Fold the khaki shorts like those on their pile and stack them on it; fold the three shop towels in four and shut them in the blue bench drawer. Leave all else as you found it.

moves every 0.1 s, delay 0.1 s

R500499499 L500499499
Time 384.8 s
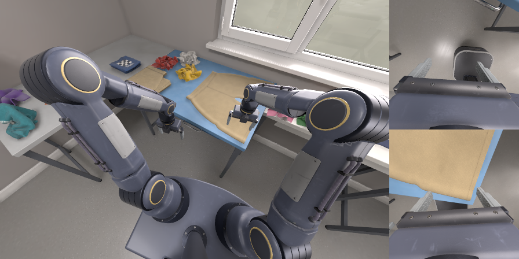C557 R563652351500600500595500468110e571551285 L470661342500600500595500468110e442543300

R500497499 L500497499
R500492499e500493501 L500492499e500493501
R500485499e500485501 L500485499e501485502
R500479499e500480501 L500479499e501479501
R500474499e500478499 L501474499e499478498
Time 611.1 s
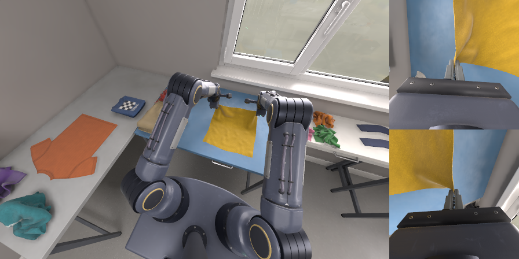C557 R608669390529588538521455587002e567575305 L541670406528589536478542412002e494572328

R492488475502499499500 L493493482503500499500
R492491476502500499500 L494495483503500499500
R493493477502500499500 L494497484503499499500
R493493477502500499500 L494498484503499499500
R492494478502500499500 L494497483503500499500
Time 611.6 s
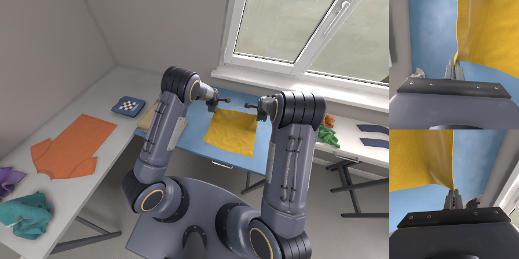C557 R605664379530586542520452585002e562565300 L538669399530587540480547414002e492566325

R492495478502499499500 L494498483503500499500
R492497479503499500500 L494498484503499499500
R493498479503500500500 L494499485503499499500
R494500479502500499500 L494500485503499499500
R493501480502499499500 L494502484503500499500
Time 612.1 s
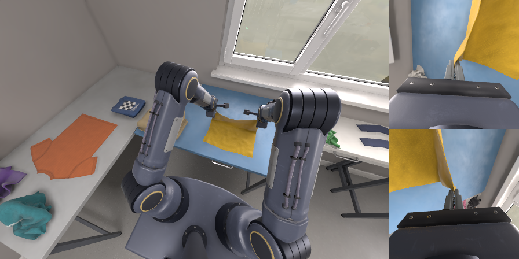C557 R600663367531583546518447583002e557556292 L534668390531583546482552417002e489559320

R494503480503499499500 L494503484504500499500
R493505480503500499500 L494504484504499499500
R493507480503500498500 L493505484503499499500
R493508480504499498500 L493506484503499499500
R493510481504499499500 L494507484504499499500
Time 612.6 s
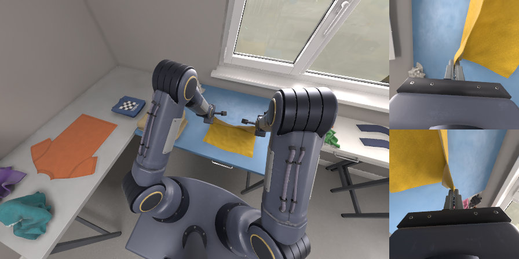C557 R597666357532580551516442580002e552555290 L531671382532580551484558420002e489557317

R493511481503500499500 L495508484504500499500e499502503
R493511482503500499500 L494509485504500499500
R493511482504499499500 L493510485503499498500
R494511483504499499500 L495510485503499498500
R495511484503499499500e496508508 L496509487503500499500
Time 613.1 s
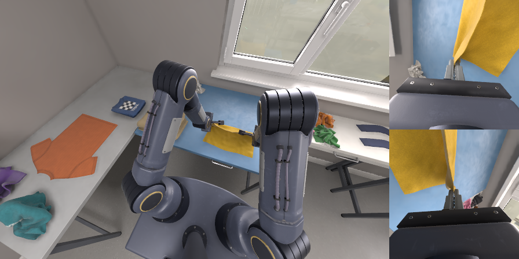C557 R593672348533575557514437576002e547558293 L528676374533575557487563424002e490559319

R495511485503499499500e497509508 L495509488503500500500
R495511486e497510509 L495508489503499499500
R495510487502500499500e495510509 L496508489
R495509488503500499500 L497507490502500499500
R495510487 L497508490502500499500
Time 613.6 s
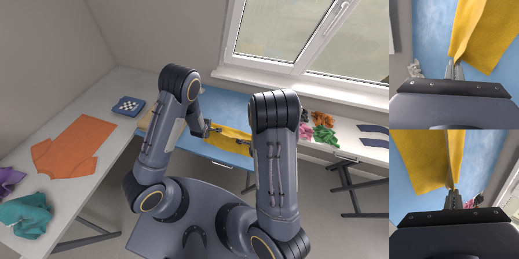C557 R591678341534572560512433573002e545563297 L526681368534572560488567426002e492562321

R496509488502499499500 L497508490502499499500
R496509488502499499500 L496508490502499500500
R496510488502500499500 L496508491503500500500
R496510488502500500500 L496508491503500499500
R497510490502500500500 L497508492
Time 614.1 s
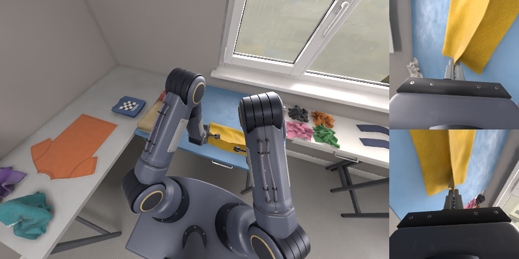C557 R589684335534570563511431571002e542569302 L524685364534569563489570429002e496567324

R497510490502500499500 L497508492502500499500
R496510491502499499500 L497508492
R496510490 L497509492502499500500
R498510490502500500500 L498509493
R498510491 L499509494502500499500
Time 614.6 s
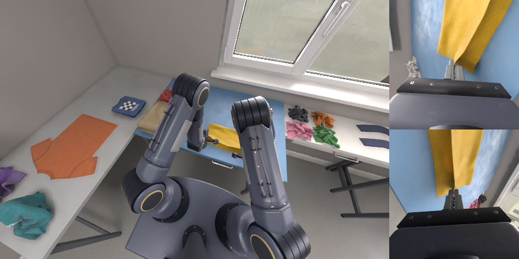C557 R587690330535567565510428569002e540578307 L523690360534568565490572431002e500573326

R497510493 L498509495
R497510494501499499500 L498509495
R498510494 L498508495501500500500
R499506496501500500500 L499505497
hold
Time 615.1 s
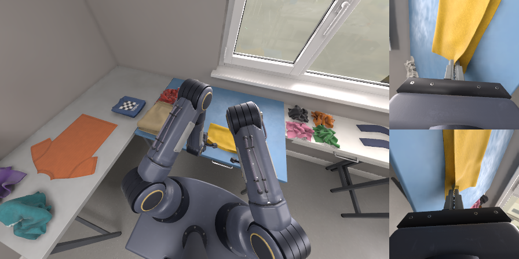C557 R586695327535566566509427568002e539586311 L522695358535566566491573432002e502578328

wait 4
R500500500 L500499500
hold
hold
L499499500
hold
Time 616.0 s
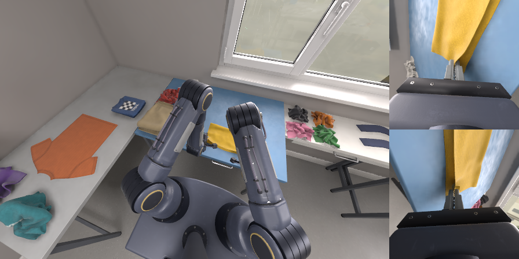C557 R586695327535566566509427568002e539586311 L522695358535566566491573432002e502578328

hold
R500500496 L498500496
R499500493 L497500493
R499500492 L497500492
R499500493 L497500493
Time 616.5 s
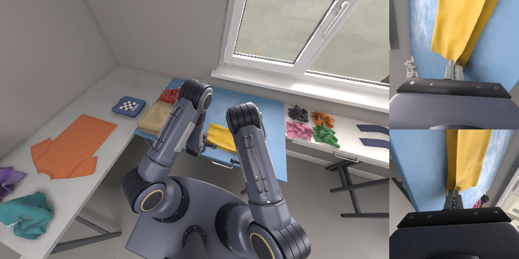C557 R586695326535566566509427568002e539587311 L521695357535566566491573432002e503579328

R499500494 L497501495
R499500496500500500510 L498501497500500500510
R500500498500500500507 L499500498500500500507
L499499498
hold
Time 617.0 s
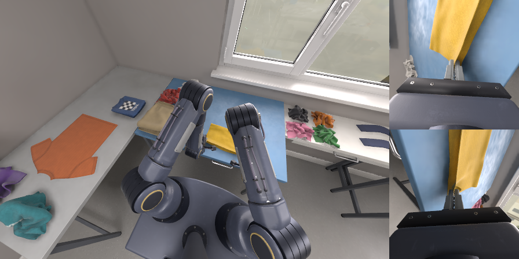C557 R586695324535566566509427568002e539588312 L520696355535566566491573432002e503579329

hold
L500499499500500500497
hold
L500499499500500500507
hold
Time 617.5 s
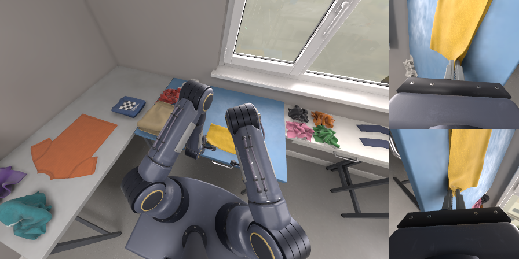C557 R586695324535566566509427568007e539588312 L520695355535566566491573432002e503579329

hold
hold
hold
L499499500501500500497
hold
L500500499
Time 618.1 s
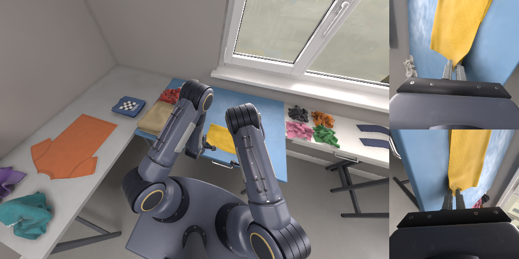C557 R586695324535566566509427568007e539588312 L520695355535566567491573433008e503580329

L500500499500500500509
hold
hold
hold
L500499499
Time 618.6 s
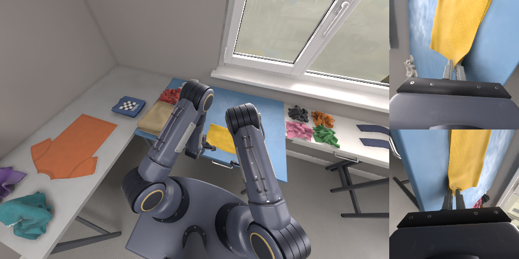C557 R586695324535566566509427568007e539588312 L520695355535566567490573433007e503580329

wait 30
R499499499501500500507 L500499499500500500507
hold
hold
hold
hold
hold
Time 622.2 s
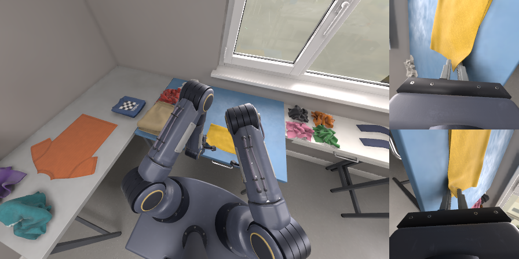C557 R586695324535566567509427567014e539588312 L520695355535566567490573433014e503579329

R500499499500500500507 L499499499500500500508
hold
R500500498499500500503 L499500498499500500503
R499497496 L499498496
R499495493497500500504 L498496493497500501503
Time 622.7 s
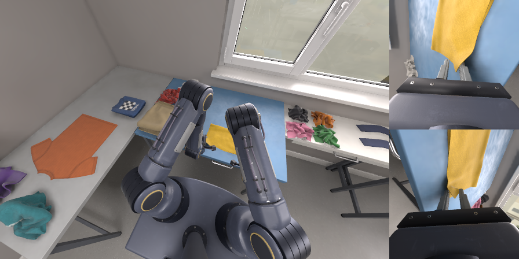C557 R586695323535566566509427568024e539587311 L520695354535566566491573432025e503579328

R498490491496501501500 L497491491496501501500
R497486488494501502503 L495486489494501502503
R496483486493501503500 L494483486493501503500e482472489
R496483486493502503500 L494483485493501502500e481473489
R497489490495501501500 L496489489495501501500e487482492
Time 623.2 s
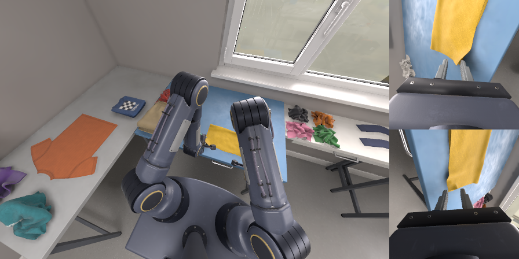C557 R584688317533574558514435575030e540573304 L518688349533574558487565425030e496567324

R499496496
hold
hold
R498493503496506504503 L492492499496498503500
R497486507493512507506 L485485498492496505503
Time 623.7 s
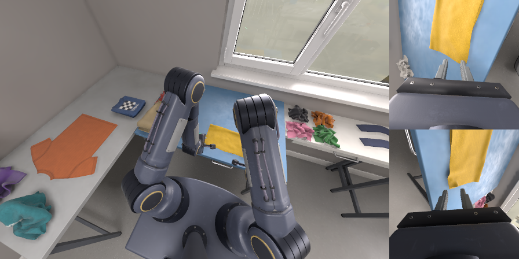C557 R584687316533576556514437577030e540571303 L517687347533576556486563423030e494565323

R495482509492514509500 L482482496490495506500
R494484509492514509510 L481484496490494506505
R494485510493514509500 L482484497490494505500
R494486509493514509503 L482485496490493504500
R494487509494515509500 L482486496491493504500
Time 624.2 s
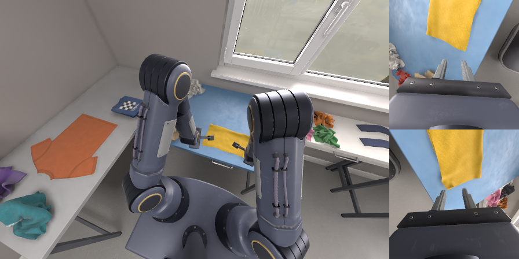C557 R581678323531589534547455576043e541552285 L506677346518589542490545411035e485548308

R493488509495515508503 L483486497491493504503
R493489510495515508500 L482487498491493503500
R493491509495514509504 L482488497492493502500
R493492510496515509500 L481489497492492501500
R493493510497515508500 L482490497492492501503
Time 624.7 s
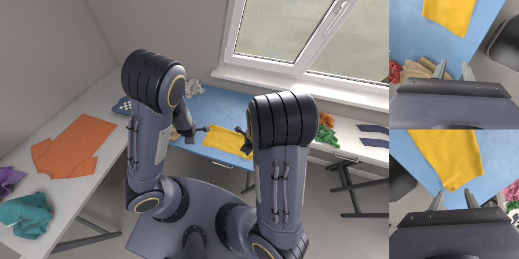C557 R577672328523596518572471563050e538551283 L497671345510595530501530405038e483543298

R491495510498515507500 L481491497492492501500
R491497510499516507503e494506506 L481492497493492500500
R491497510499516507500e495507507 L481492497493491500500
R491497510499516507500e497506507 L481492497494491500504
R491497510500516507500e498506507 L482492497494492499500
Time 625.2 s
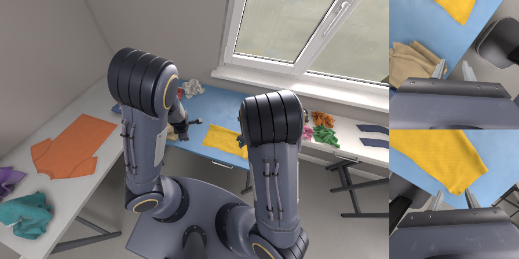C557 R573671334515598510590483540053e535554285 L487666344506598518516517403045e481541294

R490497511500517507503e498506506 L481493497494491499500
R490497510500517507500e497506506 L480494498494491499500
R490498510501517506500 L481494497494491499503
R489498511501517505500 L481494497495490499500e496499501
R488498511501518505504 L481495497496490499500e496500501
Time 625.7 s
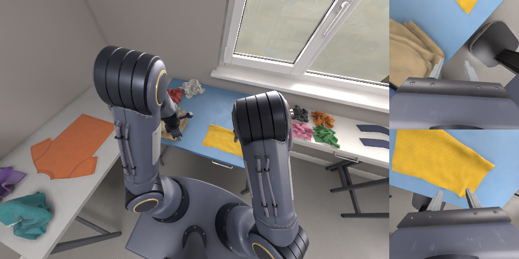C557 R567669340506600507599494509056e533557288 L477663343506599508533506406048e476540294

R488499511502519505500 L481496498496490498500e494500503
R489499511502518505500 L482497498496491498500
R493499506501511503500 L488498498498494499500
R498499502 L496498499499498500503
hold
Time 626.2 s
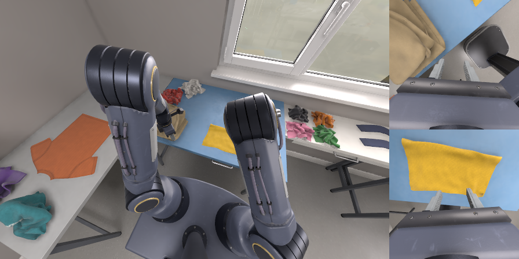C557 R563669345501600508599500485060e531559290 L470662342508600504544500410048e473539295

hold
hold
hold
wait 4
R501499498
hold
